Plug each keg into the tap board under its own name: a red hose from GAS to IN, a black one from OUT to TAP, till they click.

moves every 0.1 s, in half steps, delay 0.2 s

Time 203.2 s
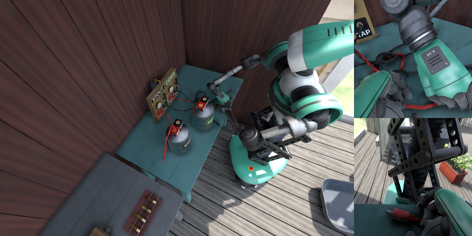C554 R576786489534590528562500422014t517526607i517567608m507543574r490540566l479539560e614720524 L558781470535587534570500429014t517473606i517432607m507456574r490460566l478461559e573707359

L500524497500500503500
L501512498
hold
hold
hold
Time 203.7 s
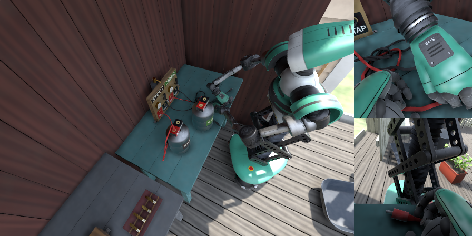C554 R576786489534590528562500422014t517526607i517567608m507543574r490540566l479539560e614720524 L557786471534588534570501429014t517473606i517432607m507456574r490460566l478461559e574710361

R500500500
hold
hold
L502502501
Lr501501500
hold
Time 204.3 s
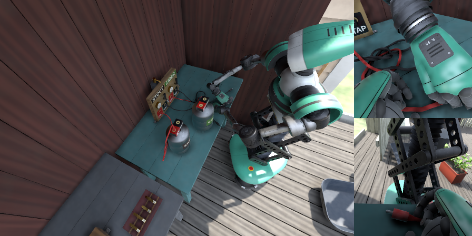C554 R576786489534590527562500422014t517526607i517567608m507543574r490540566l479539560e614720524 L557786471534588534570501429014t517473606i517432607m507456574r490460566l478461559e574710361

hold
hold
L503500497
L504502495r499500500
Lt501495500i501504500
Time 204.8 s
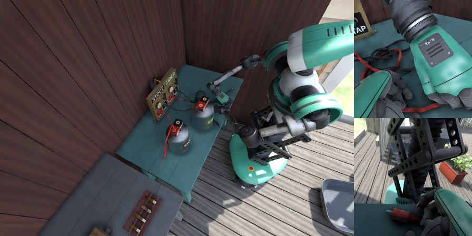C554 R576786489534590527562500422014t517526607i517567608m507543574r490540566l479539560e614720524 L558786471534588534570501429014t517473606i517432607m507456574r491460566l478461559e574710361

hold
L501502498i500504500
Lt500498500i500504500
Li500504500
Lt500499500i501504500
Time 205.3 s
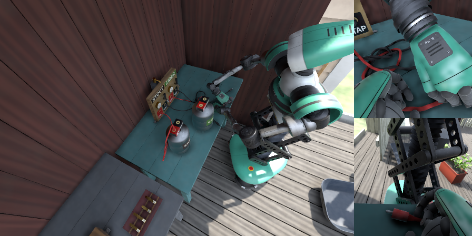C554 R576786489534590527562500422014t517526607i517567608m507543574r490540566l479539560e614720524 L558786471534588534570501429007t518468606i518437607m507456574r490460566l478461560e574710361

Lt500498500i501505500
Lt500497500
Lt500497500i500504500
Lt500497500i500504500
Lt500497500i500504500
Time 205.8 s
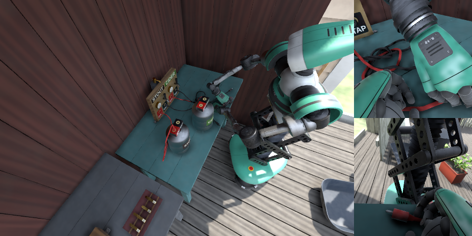C554 R576786489534590527562500422014t517526607i517567608m507543574r490540566l479539560e614720524 L558786471534588534570501429001t518466606i519443608m507456574r490460566l478461560e574710361

Lt500497500i501505500
Lt500496500i501505500
hold
L501504498t500500499i500501499
Lt500495497i501505497m500500499r500499499l501500499
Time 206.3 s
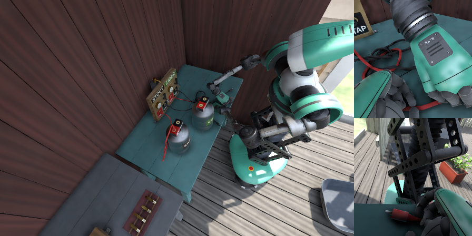C554 R576786489534590528562500422014t517526607i517567608m507543574r490540566l479539560e614720524 L558786471534588534570501429000t518464607i519447609m507456574r490460566l478461560e574710361

Lt500492495i501508495m500500497r500500497l501500497
Lt501489494i502510494
Lm500500497r500500497
Lm500500497r500500497l501500497
Lm500500497
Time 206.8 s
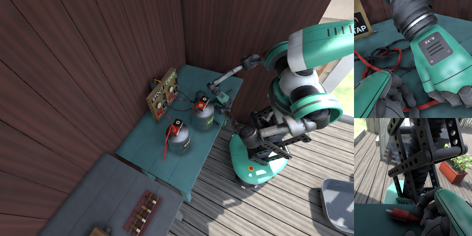C554 R576786489534590527562500422014t517526607i517567608m507543574r490540566l479539560e614720524 L558786471534588534570501429000t518464607i519448608m507456571r490460564l479461557e574710361

Lm500500497r500500497
Lm500500497r500499497l500500498
R506500502500498500500 Lm500500497l500500498
R512500508500496500500 Lm500500497r500499497l500499498
R519500511500494500500 Lm500500497
R522500514500492500500 Lm500499498r500499498l500499499
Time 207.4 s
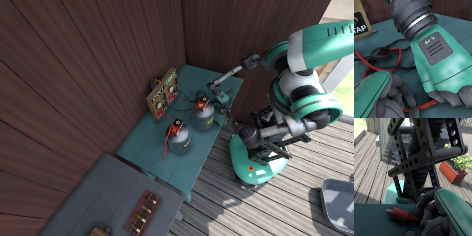C554 R577786489534590528563500422014t517526607i517567608m507543574r490540566l479539560e615720525 L558786471534588534570501429000t518464607i519448608m507456566r490459559l479461553e574710361

R519500511 Lm500499498r500499498l500499499
R509500505500496497500
Lr500499498l500499499
R500500500500500500500m499501501
R500500500 Lr500499499
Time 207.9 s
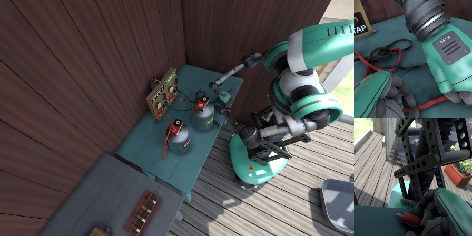C554 R581786492533590529567500425014t517526607i517567608m507543574r490540566l479539560e616719526 L558786470534588534570501429000t518464607i519448608m507455562r490458557l478459552e574710361

hold
hold
hold
R501504498m501500501
R501506498
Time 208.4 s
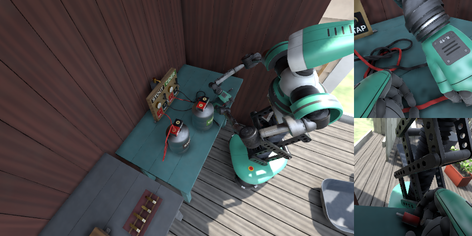C554 R581786492533590529566500425014t517526607i517567608m506544574r490540566l479539560e617719527 L558786471534588534570501429000t518464607i519448608m507455562r490457556l478458551e574710361

hold
R503504500t500502500i500498500
R503506500t500505500i501495500m499500500
hold
Ri500501500
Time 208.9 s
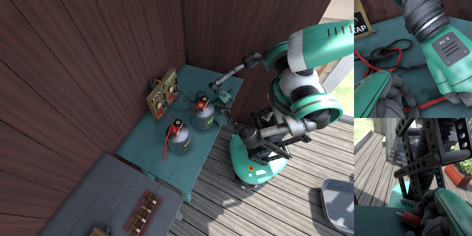C554 R581787491533590529566500425013t518527607i517566608m507544574r490540566l479539560e617719527 L558786470534588534570501429000t518464607i519448608m507455562r490457556l478458551e574710361

Ri499502500m500500501
Rt499502500
Rt499502500
Rt499503500
R502506501t499503500
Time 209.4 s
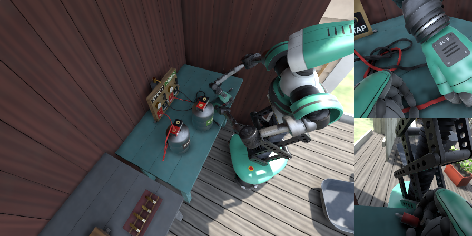C554 R581787491533590529566500425008t518532606i517565607m506543573r490540566l479539560e617719527 L558786470534588534570501429000t518464607i519448608m507455562r490457556l478458551e574710361

hold
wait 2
Rt500502500
hold
Rt500503498i501494498m500501500r500500499l500500499
Rt501511493i503486494m500500498r500500497l501500497
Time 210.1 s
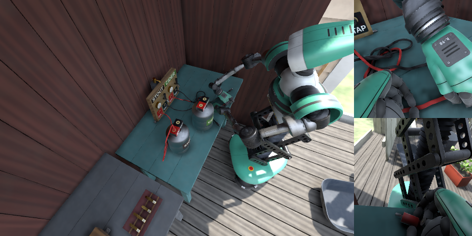C554 R581787491533590529566500425005t518535606i517566607m506543573r490540566l479539560e617719527 L558786470534588534570501429000t518464607i519448608m507455562r490457556l478458551e574710361

Rt502519488i504480489m500500497
Ri504481489m500500497r500500497
Rt502519489i503482490m500500497r500500497l501500497
Rm500500497
Rm500500497r500500497
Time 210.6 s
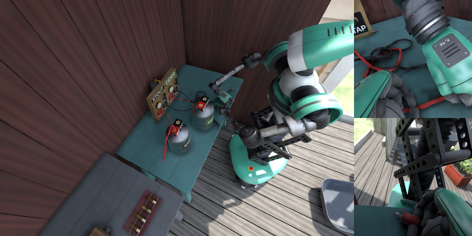C554 R581787491533590529566500425001t518537604i518562606m506544570r490540563l479539557e617719526 L558786470534588534570501429000t518464607i519448608m507455562r490457556l478458551e574710361

Rt502520488i504480489m500500497r500500497l500500498
Rt503521487i505479488m500500497l500500498 Lt500492496i501506496m500500502r500500501l500500501
Rt503521486m500500497r500501497l500501498 Lt500500498i500496498m500501507r500501502l500501503
Lt500507501i499489500m499500508r500504506l501502507
Lt499509500i498487500m499501506r500502508l501502504
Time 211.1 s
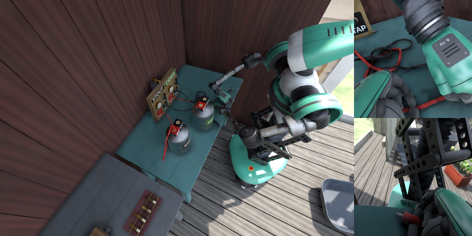C554 R581787491533590529566500425000t518538604i518562606m506544565r491540559l479539553e617719526 L558786470534588534570501429000t518464607i519447608m507455563r490457557l478458551e574710361

Rm500501499r499501499l500501499 Lt499509501r500501508
Lt499504500i499496500m500500502l500500502
Lt500501500m500500502r500500505
Rr500502499l500501499 L498502499t500501500i500498500m500500502r499499504
L504484493m500500502r499499504l500500502
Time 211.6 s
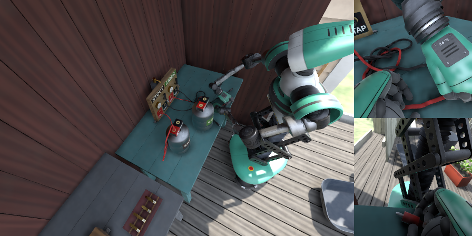C554 R581787491533590529566500425001t518538604i518562606m506545563r490541557l479541551e617719526 L558786470533588534570501429013t517473607i517434608m506456572r490461565l478461558e574711360

L510460482m500500502
R498498496497500503500 L520422467r500499501
R494490492492498509500 L529390457r501500499e488454424
R486476483482496521500 L533370449r501500498e488436421
R480462475471496533500t502516490i504482490m500501499r500501499 L534366445498504499500r500500498
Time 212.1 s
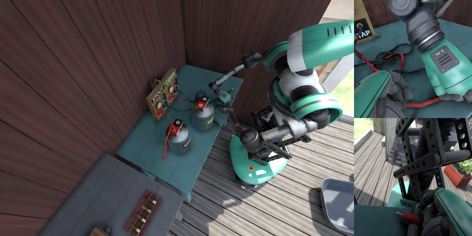C554 R580787490531591527567499425001t518538604i518562606m506545563r490543556l478542551e617719527 L561773465533588534570501429014t517473607i517432608m506456574r490460569l478461560e573706350

R473456467465496541500t501513493i503485493l500501499 L531366442496512499500r500500498
R469454466462496541500t502515491i504483491m500500499 L528370440491518498500
R462452462462494538500t502518489i504481489r499500500l500500501 L523370436490522499500
R457450458462494538500t503521487i505479487m500499500l500499501 L521372429491522498500
R454452455462494538500 L519376422496520499500
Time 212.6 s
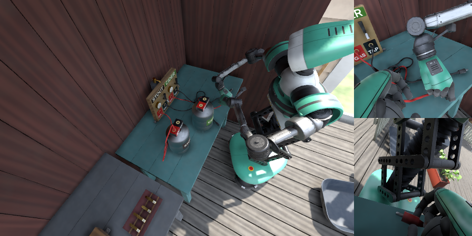C554 R572776481499600499570500428001t518537604i518562607m506545562r490544555l478542550e624712534 L569740449536589527563498423015t517474607i517432608m506456574r490460566l478461560e572685332

R454452455462494538500 L516380416498518499500e542440423
R454452455460492537500t503521486i505478486 L511384410503512497500
R457452455459492539500t502519488i504480488 L505388402507506495500
R460452458459494539500t501515492i503484491 L501398391515496495500
R466454460459494536500t501511495i502488494m500501499r500500499l500501499 L496408381522488495500
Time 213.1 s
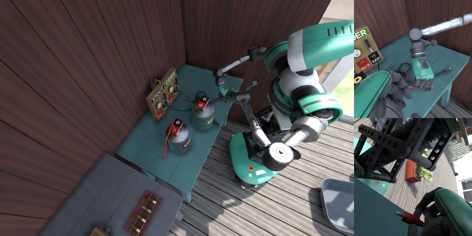C554 R559763469468588465574500433001t518538604i518562606m506545562r489544555l478542551e628711536 L572711427539589523554498416015t517474607i517432608m506456574r490460566l478461560e585672312

R469452463459494536500t500508496i500490495m500501500 L490422373534476495500
R473450464459496536500t502509496l501500500 L484436365542466494500
R474444462459496536500t502512493i502488494m500500501r500500501 L480456367546456495500
R477440462459496536500t502515491i503486492 L476474374548454496500
R482444466463496531500t501518489i503483491 L472490392537464497500e637494491
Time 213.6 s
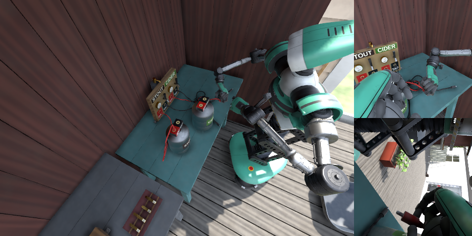C554 R551749458447557436577500436003t519536605i518562607m506546562r490543555l478542550e632716533 L569692397532576556573518434015t517474607i517432608m506456574r490460566l478461560e625674290

R487454473471498525500t501520488i504481489 L469500410521478500500
R492470482481498516500t501522486i503479487 L479504445508492499500
Rt502522485i503479486 L488502477
R498498499499500502500t501522485
R500500500
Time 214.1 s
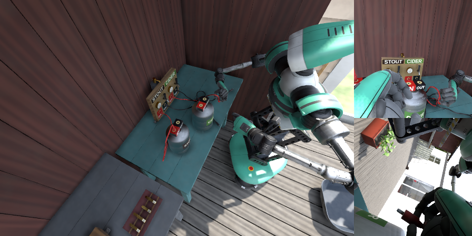C554 R547738451441531426578500438001t520537605i518562606m506546562r490543556l478542551e634722528 L564691379521564574583528452015t517474607i517432608m506456574r490460566l478461560e646673290

hold
hold
hold
R501500498
hold
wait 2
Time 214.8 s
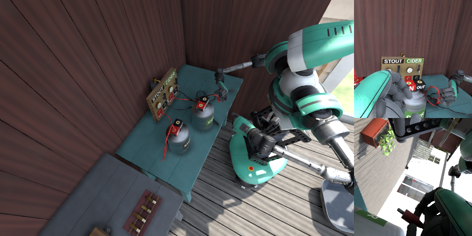C554 R547739451441531426578500437001t520538605i518562606m506546562r490543556l478542551e634723528 L564691379521564574583528452015t517474607i517432608m506456574r490460566l478461560e645673289

R498486496502498504500
R495470490502498510500e489490507
R490452487504496517500 L501500498
R486442483504496520500
R483436480505496522500
R480436477504498520500 L500500500
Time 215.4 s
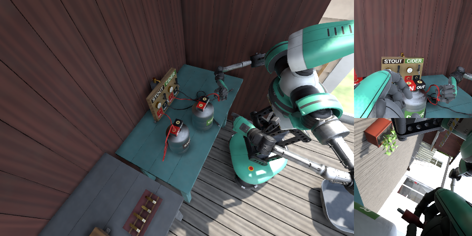C554 R546730449440527425579509439001t520538605i518562606m506546562r490543556l478542551e631721529 L564691379521564574583528452015t517474607i517432608m506456574r490460566l478461560e646673289

R474438478503502515500
R468438475501508508500
R464444474500512503500
R460448473500514500500e456490494
R452454472500516500500e454490489
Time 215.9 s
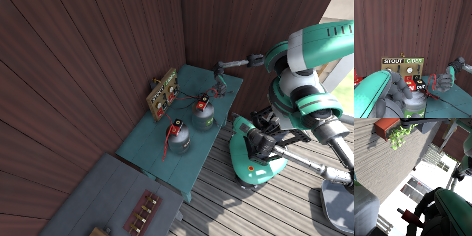C554 R538715443434522428576518437001t520538605i518562606m506546562r490543556l478542551e622720527 L564691379521564574583528452015t517474607i517432608m506456574r490460566l478461560e645673289

R449460470500516500500e452492485
R447466470499518502500
R445474469500520503500
R442480469502522501500
R444484467500522500500
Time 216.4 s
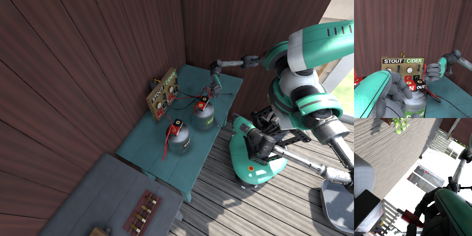C554 R525706436424522438565518426001t520538605i518562606m506546562r490543556l478542551e610719523 L564691379521564574583528452015t517474607i517432608m506456574r490460566l478461560e645673289

R451490474500518500500
R464494480502514501500
R482496490502508501500
hold
hold
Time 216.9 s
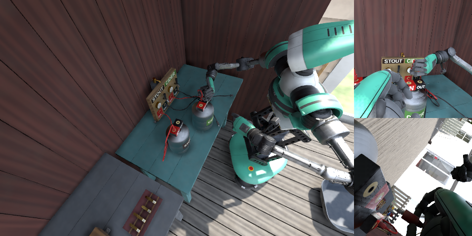C554 R514703430417522449555518418001t520538605i518562606m506546562r490543556l478542551e602718518 L564691379521564574583528452015t517474607i517432608m506456574r490460566l478461560e645673289

hold
hold
hold
R496516499501500493500
R493532499499500486500
R494538498497500485500
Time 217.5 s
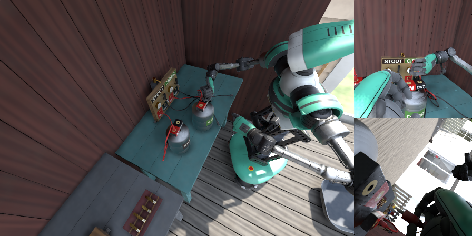C554 R514703430417522449554518418001t520538605i518562606m506546562r490543556l478542551e602718518 L564691379521564574583528452015t517474607i517432608m506456574r490460566l478461560e645673289

R496530499499500489500
R497516500501500493500
hold
R500500500
hold
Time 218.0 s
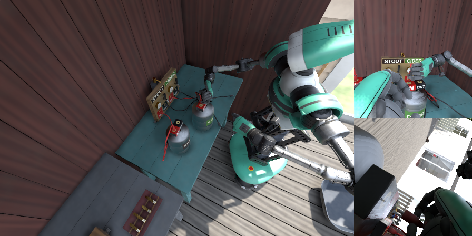C554 R513711430419530449556511418001t520538605i518562606m506546562r490543556l478542551e602719516 L564691379521564574583528452015t517474607i517432608m506456574r490460566l478461560e645673289

hold
hold
R500498500
R499498502
hold
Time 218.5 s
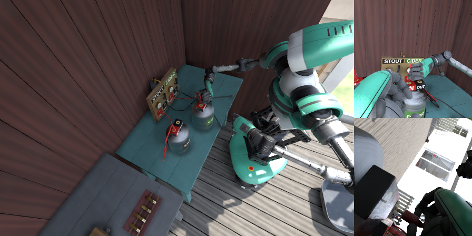C554 R513711430419530449556511418001t520538605i518562606m506546562r490543556l478542551e602720516 L564691379521564574583528452015t517474607i517432608m506456574r490460566l478461560e645673289

hold
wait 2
R501506498497500500500
R501512496
R503516497497500500500
R501512498
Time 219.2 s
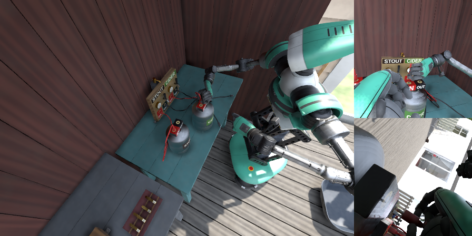C554 R512712430419529449556510418001t520538605i518562606m506546562r490543556l478542551e602720516 L564691379521564574583528452015t517474607i517432608m506456574r490460566l478461560e645673289

R500514500
R500514500
R500510500
hold
R500506500
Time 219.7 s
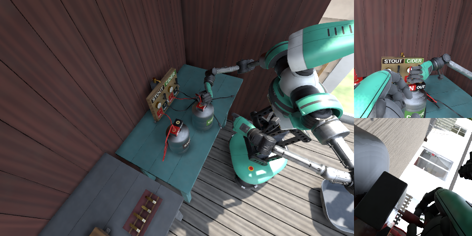C554 R513715429419528449556510418001t520538604i518562606m506546562r490543556l478542551e603722515 L564691379521564574583528452015t517474607i517432608m506456574r490460566l478461560e645673289

hold
hold
R499510502
R497516503
R496520505
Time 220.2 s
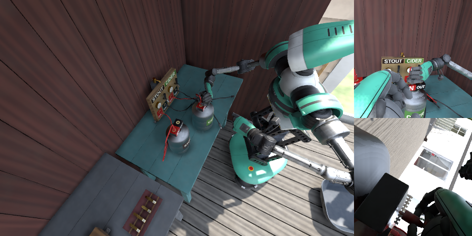C554 R513715429419529449556510418001t519538604i518562606m506546562r490543556l478542551e604722515 L564691379521564574583528452015t517474607i517432608m506456574r490460566l478461560e645673289

R495522506
R496526507
R496528507
R495528506
hold
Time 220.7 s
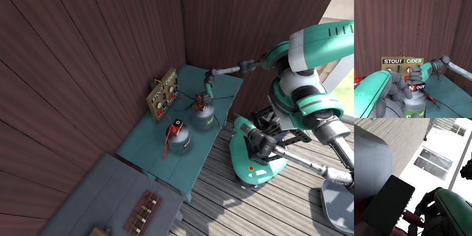C554 R512717430419528448556509417001t519538604i518563606m506546562r490543556l478542551e604723515 L564691379521564574583528452015t517474607i517432608m506456574r490460566l478461560e645673289

hold
R496514505
R497508503
R499500502
R497496500
R498496499
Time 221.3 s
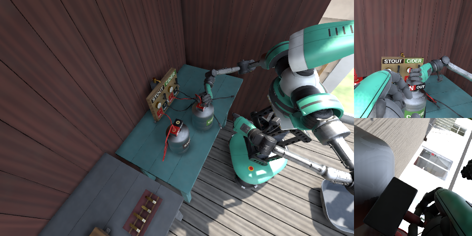C554 R512717429419529449556509417001t519538604i518563606m506546562r490543556l478542551e604723515 L564691379521564574583528452015t517474607i517432608m506456574r490460566l478461560e645673289

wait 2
R499498502t501517490i504482491
Rt500506497i501493497
Rt500499500i500499500
Rt500499500i500501500
Rt500498501i500501500
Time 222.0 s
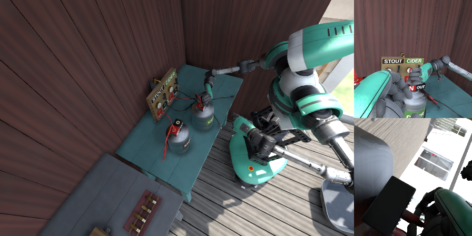C554 R513717429419529449556510418003t520537605i518564607m506546562r490543556l478542551e604722515 L564691379521564574583528452015t517474607i517432608m506456574r490460566l478461560e645673289

Rt500498501i500501499
hold
Rt499499499
R503500503
R521496513
R545494528t500498500i500502500
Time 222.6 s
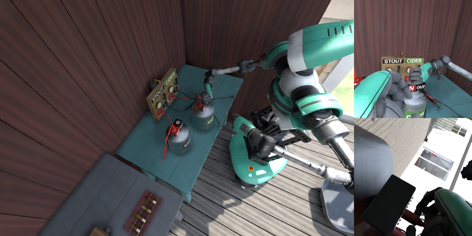C554 R512717429419529449556510418006t520534605i518565606m506546562r490543556l478542551e604722515 L564691379521564574583528452015t517474607i517432608m506456574r490460566l478461560e645673289

R576492549t499490502i499509500m500499505r500498503l500498504e570484563
R600490565t498486502i499511501m500499506r500499503l500499503
R610488568500500497500t497488502i499507501m500500506r500498506l501498506
R602494559502502491500t498492501m500500506r500499503 L502498501500498500500
R569518527511508475500m500499505r500500502l500500503
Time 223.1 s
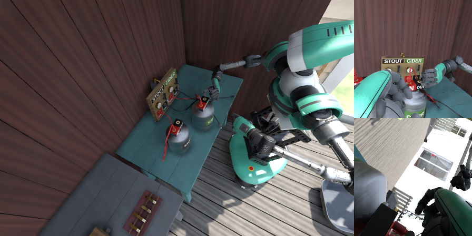C554 R532715442419529449555509417023t518522606i517575607m506545568r490542559l478540554e623717530 L564691379521564574583528452015t517474607i517432608m506456574r490460566l478461560e645673289

R535546496518516460500t500503500i500498501m500499505r500499505l500500503
R512562476521524454500t500505499i500495500
R508566472518530457500l501499502
R513566469516536463500t500502500i501495500
R517566467512540468500i500496500
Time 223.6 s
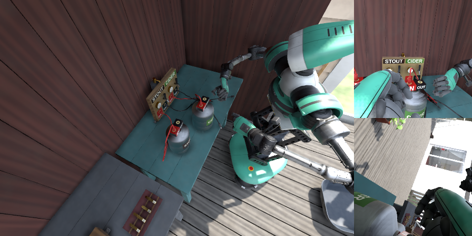C554 R542727443426558467544506410019t517523606i517571608m506544574r490540566l478539559e624709536 L563691379521564574584528453015t517474607i517432608m506456574r490460566l478461560e646673289

R520568464511544472500t500501500i500497500
R521570463508550475500t500500499i500499500
R523570461503554479500t501503499i501496499m500500499r500500499l500500499
R524568460499556483500t500501500i500499500m500499500r500501500l501500500
R528566461495558488500t500502500i500497499m500500499r500500499
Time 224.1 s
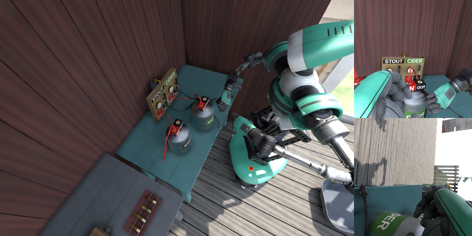C554 R547745435436577501507507401016t517525606i517567608m506544574r490540566l479539559e621722526 L564691379521564574583528453015t517474607i517432608m506456574r490460566l478461560e646673290

R531564461491562492500i500502501m500500501r500500501l500500501
R533566462484562497500
R533566465479560500500t500500501
R530564471475558502500
R524560478472556505500r500500499 L500500500
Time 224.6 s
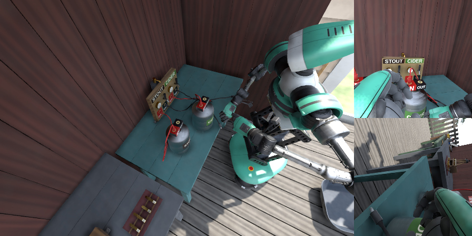C554 R555762426448583522457497410014t517527606i518568608m506543575r490540567l478539560e634740506 L564691379521564574583528453015t517474607i517432608m506456574r490460566l478461560e646673290

R512554489474546506500
R502544501476534506500
R496526505486518504500
hold
R499502502
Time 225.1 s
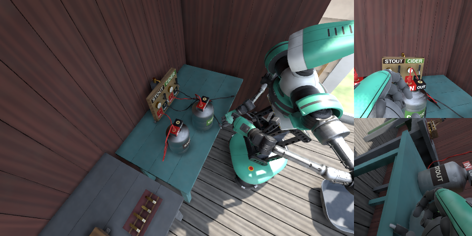C554 R557773424454586522429479433014t517526607i518568608m506544575r490540566l478539560e651744495 L564691379521564574583528453015t517474607i517432608m506456574r490460566l478461560e646673289

hold
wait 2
R488512505t500497500i499503500
R475526513498500499500
R469534518
R472532518
